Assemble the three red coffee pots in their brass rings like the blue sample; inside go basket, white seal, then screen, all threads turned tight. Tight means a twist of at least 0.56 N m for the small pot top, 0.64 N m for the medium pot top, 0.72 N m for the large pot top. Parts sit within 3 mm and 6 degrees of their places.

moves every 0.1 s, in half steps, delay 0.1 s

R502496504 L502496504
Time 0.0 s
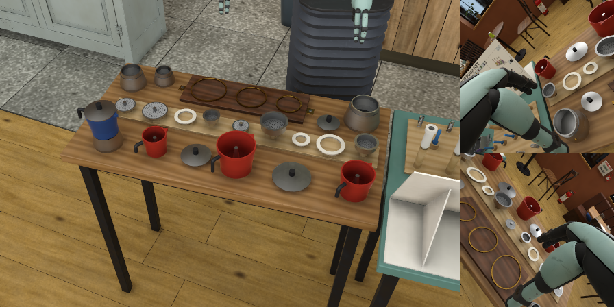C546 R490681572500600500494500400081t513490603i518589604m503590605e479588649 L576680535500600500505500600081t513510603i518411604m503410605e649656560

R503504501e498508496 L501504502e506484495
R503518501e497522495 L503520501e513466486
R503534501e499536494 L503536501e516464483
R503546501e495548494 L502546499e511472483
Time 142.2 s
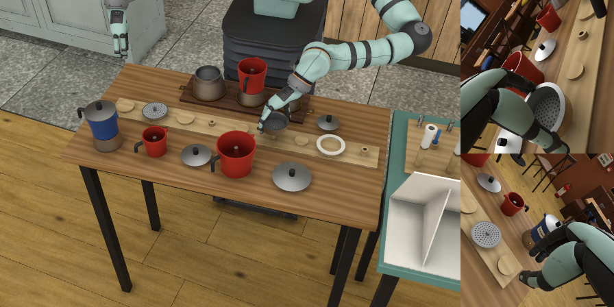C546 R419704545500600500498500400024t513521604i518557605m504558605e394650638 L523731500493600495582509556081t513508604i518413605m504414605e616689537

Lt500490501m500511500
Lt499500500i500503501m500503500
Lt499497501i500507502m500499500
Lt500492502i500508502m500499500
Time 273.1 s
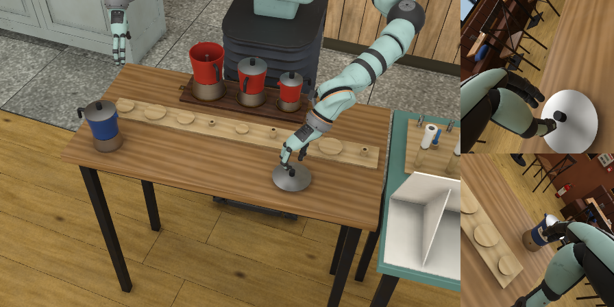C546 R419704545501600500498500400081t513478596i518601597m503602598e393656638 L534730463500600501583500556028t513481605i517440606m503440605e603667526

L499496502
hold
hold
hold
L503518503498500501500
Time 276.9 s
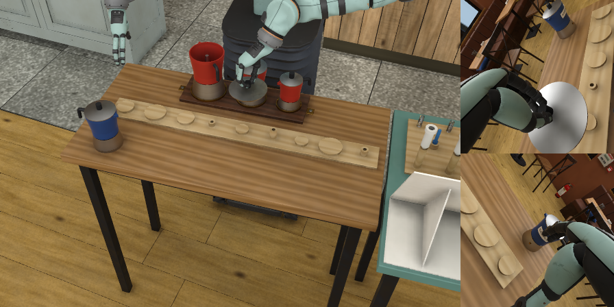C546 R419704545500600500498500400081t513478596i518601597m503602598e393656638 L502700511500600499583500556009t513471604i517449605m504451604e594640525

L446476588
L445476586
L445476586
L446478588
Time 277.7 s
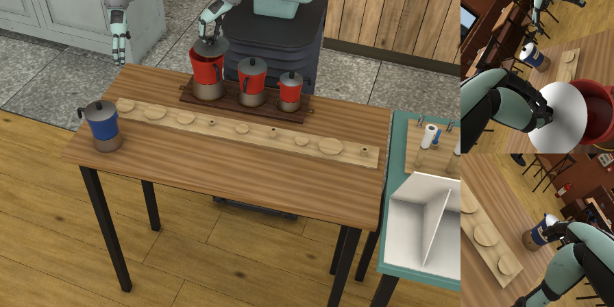C546 R419704545500600500498500400081t513478596i518601597m503602598e393656638 L478694547500600500583500556009t513471604i517449605m504451604e564629530

L488512524
hold
hold
hold
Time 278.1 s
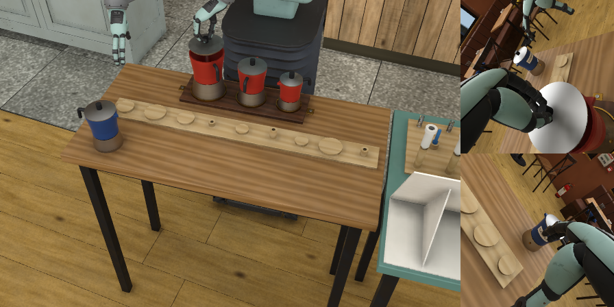C546 R419704545501600500498500400081t513478596i518601597m503602598e393656638 L476696550500600500583500556009t513471604i517449605m504451604e560629531

hold
hold
L501510502
L501522502
L502524501
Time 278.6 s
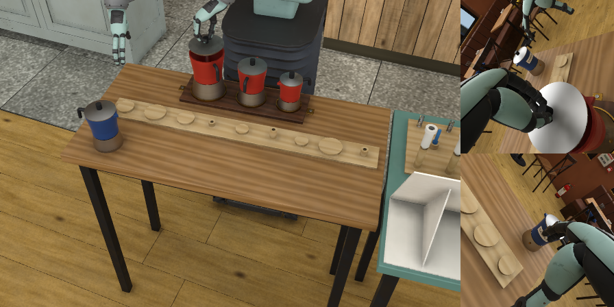C546 R419704545501600500498500400081t513478596i518601597m503602598e393656638 L476698550500600500583500556009t513471604i517449605m504451604e559631530

L502522501
L503512503
hold
hold
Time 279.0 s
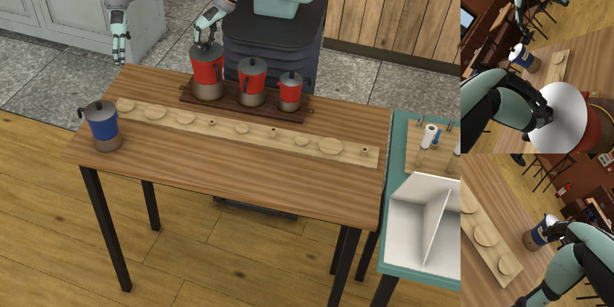C546 R419704545501600500498500400081t513478596i518601597m503602598e393656638 L476702550500600500583500556009t513471604i517449605m504451604e559634530

hold
hold
hold
L504498501
hold
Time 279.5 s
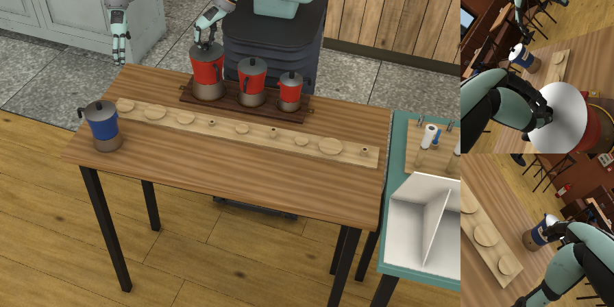C546 R419704545501600500498500400081t513478596i518601597m503602598e393656638 L476702550500600500583500556009t513471604i517449605m504451604e559634530

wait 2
Lt501497499i500503499
L502496499t500499500i500501500
Lt500501500i500499500m500499500
L502496501t500502500i500498500m500498500
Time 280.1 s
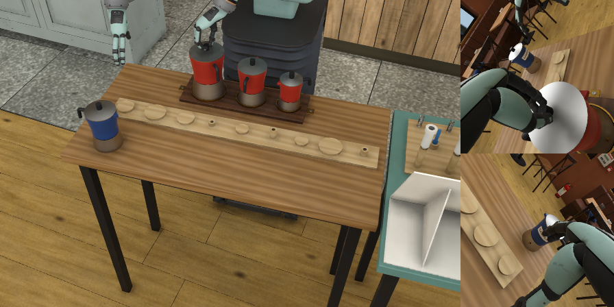C546 R419704545501600500498500400081t513478596i518601597m503602598e393656638 L476702550500600500583500556011t513473605i517448606m504451604e559634529

Lt500502500i500498500m500497500
Lt500503500i500497500m500496500
Lt500508500i500492500m500491501
Li500493500m500492501
Lm500494501
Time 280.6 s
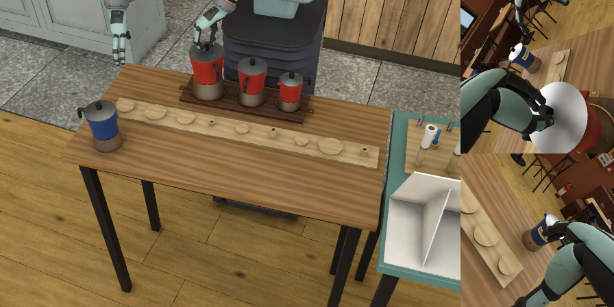C546 R419704545501600500498500400081t513478596i518601597m503602598e393656638 L476702550500600500583500556025t512479605i517441606m504442605e559634530

Li500499500
hold
Lm500499500
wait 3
L502496501
L502488501
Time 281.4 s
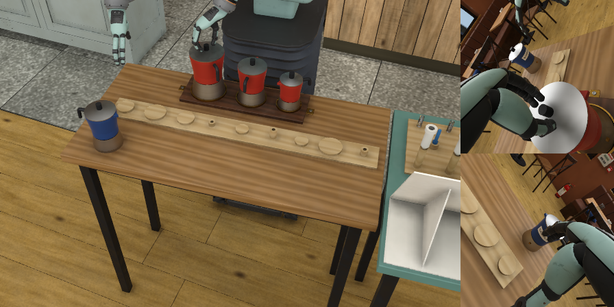C546 R419704545501600500498500400081t513478596i518601597m503602598e393656638 L476702550500600500583500556029t512482605i517440606m504439605e559634530

L502476501
L512464499
L528454490
L550458478
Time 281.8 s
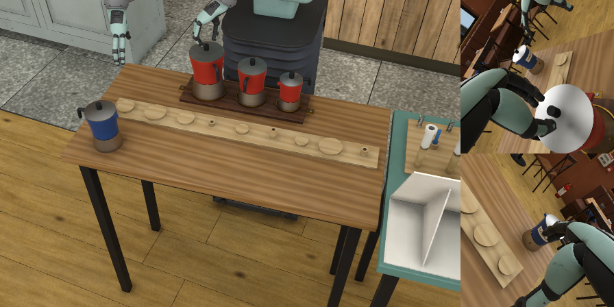C546 R419704545501600500498500400081t513478596i518601597m503602598e393656638 L479695548499600500583501556029t512482605i517440606m504439605e563629530

L576474466
L592488459t500505500i500495500m500495500
L596498456t500511500i500489500m500490500
L596504456499500498500t500516500i500485500m500485500
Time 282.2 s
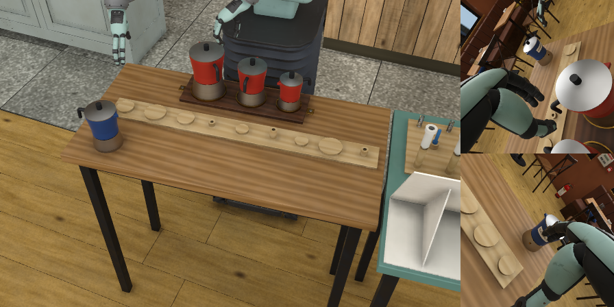C546 R419704545501600500498500400081t513478596i518601597m503602598e393656638 L500692538499600500583501556043t512488605i517432606m504433605e585629528

L596506456t500518500i500483500m500483500
L596506456t500516500i500485500m500484500
L598508456
L597508454
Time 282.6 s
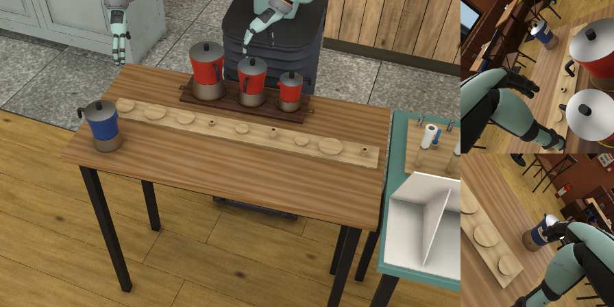C546 R419704545501600500498500400081t513478596i518601597m503602598e393656638 L520694528499600499583501556079t512506605i518415605m504415606e610633532

L595506454
L596506456
L596506456
L596506456
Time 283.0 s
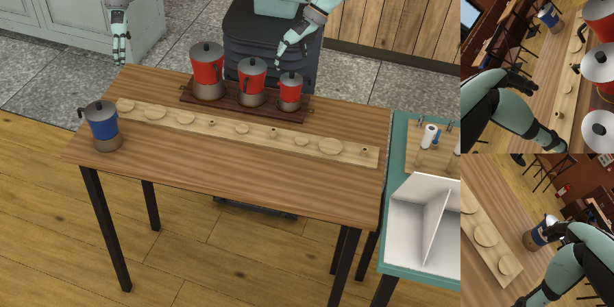C546 R419704545501600500498500400081t513478596i518601597m503602598e393656638 L539695519499600500583501556079t512507604i518415605m504414605e630636544

L596506456
L594506457
L593506455
L591508455499500498500
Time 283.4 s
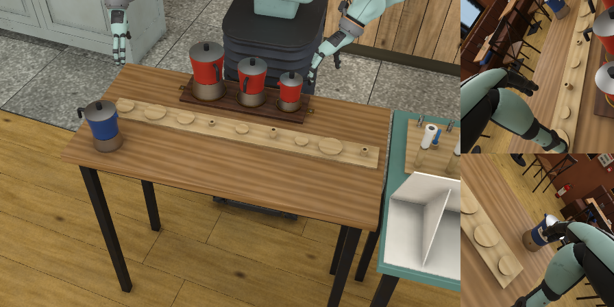C546 R419704545501600500498500400081t513478596i518601597m503602598e393656638 L562698508499600500583501556080t512507604i518415605m504414605e642637557

L586512459
L574518467
L559526473
L539522483
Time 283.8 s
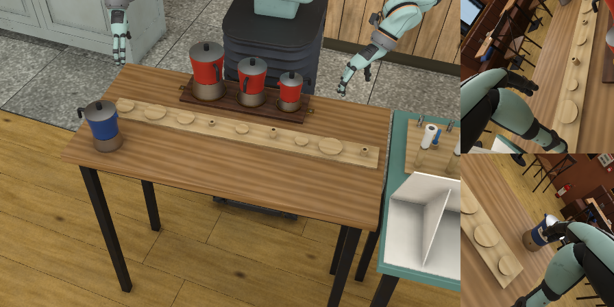C546 R419704545500600500498500400081t513478596i518601597m503602598e393656638 L576702501499600500583501556080t512507604i518415605m504414605e646638563

L517508493
hold
hold
hold
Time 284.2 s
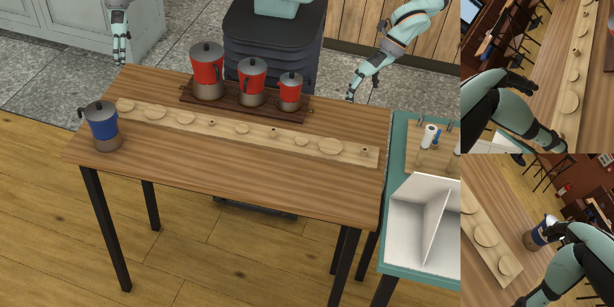C546 R419704545500600500498500400081t513478596i518601597m503602598e393656638 L578703500500600500583500556080t512507604i518415605m504414605e646639563

L501498502
hold
hold
hold
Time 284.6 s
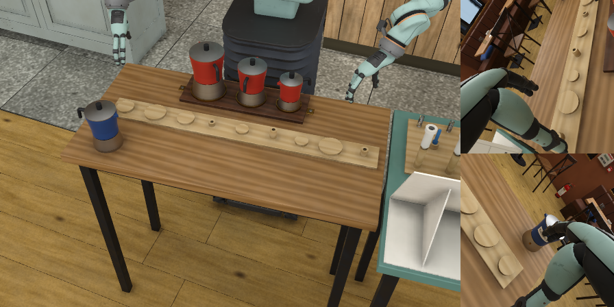C546 R419704545500600500498500400081t513478596i518601597m503602598e393656638 L578704500500600500583500556080t512507604i518415605m504414605e646639563

hold
hold
hold
hold
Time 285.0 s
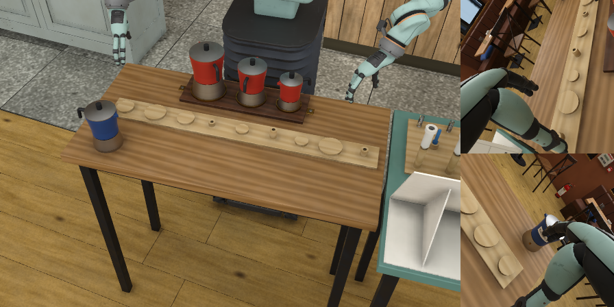C546 R419704545500600500498500400081t513478596i518601597m503602598e393656638 L578704500500600500583500556080t512507604i518415605m504414605e646639563

done
